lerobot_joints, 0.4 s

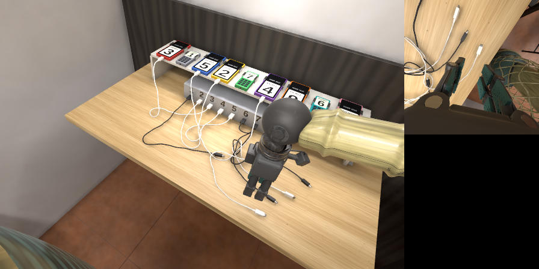R joints 123 71 51 141 91 77 -12, 473 -290 914, 1 0 -100, -98 20 -1, 40. Torso joints 613. Camera 145 -172 1427, 68 7 -73, 16 -98 6
{"j1.pos": 123.2, "j2.pos": 70.9, "j3.pos": 50.9, "j4.pos": 140.5, "j5.pos": 90.7, "j6.pos": 77.0, "j7.pos": -12.4, "grip.pos": 35, "t1.pos": 613.5}

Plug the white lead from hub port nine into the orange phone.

{"j1.pos": 120.6, "j2.pos": 73.5, "j3.pos": 47.2, "j4.pos": 142.2, "j5.pos": 84.4, "j6.pos": 75.4, "j7.pos": -8.2, "grip.pos": 35, "t1.pos": 613.6}
